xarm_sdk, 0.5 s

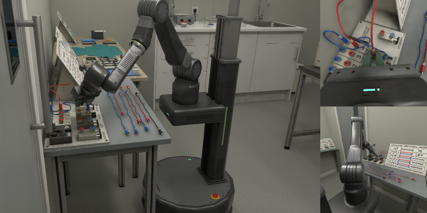R 619 189 83, 29 -61 -74, -90 -43 0, 11. Base. Camera 650 1490 590, -27 -89 -38, -96 28 4
arm.set_servo_cartesian([619.1, 189.4, 83.2, 179.7, -42.4, -64.3])
arm.set_gripper_position(89)
base.move(0.0, 0.0, 0.0)

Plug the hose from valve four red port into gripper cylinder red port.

arm.set_servo_cartesian([620.2, 189.2, 69.9, 179.8, -42.4, -64.3])
arm.set_gripper_position(0)
base.move(0.0, 0.1, 0.0)
